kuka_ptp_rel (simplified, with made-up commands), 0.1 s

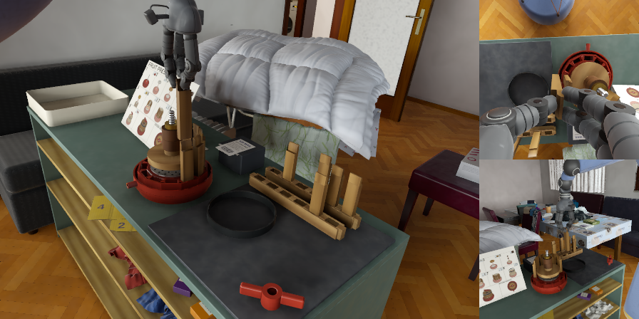R joints 130 13 -108 107 -69 35 98, 650 89 364, 0 3 -100, 6 100 3, 2, tips 0 -13 176, 15 12 178, -15 11 178. Torso joints 603. Base. Camera 229 -636 600, 57 68 -47, 78 -62 6

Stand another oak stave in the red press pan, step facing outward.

PTP_REL {A1 -1.46, A2 -0.94, A3 0.99, A4 0.70, A5 0.20, A6 -1.73, A7 5.81}
GRIP(0.0)
